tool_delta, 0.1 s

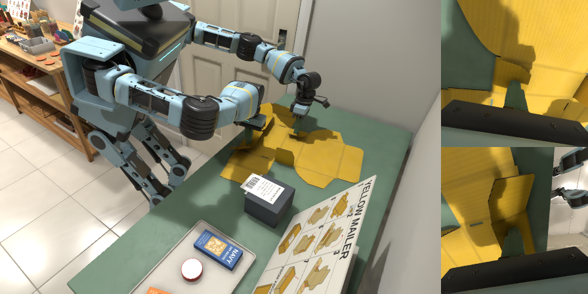R 107 679 867, 0 100 -1, -88 1 48, 0. L 315 687 942, -9 98 -16, -45 -18 -87, 0. Base. Camera 715, 0 64 77, 100 0 0

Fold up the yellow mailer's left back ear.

R502502509498500500500 L494511455508500500501 B500500500
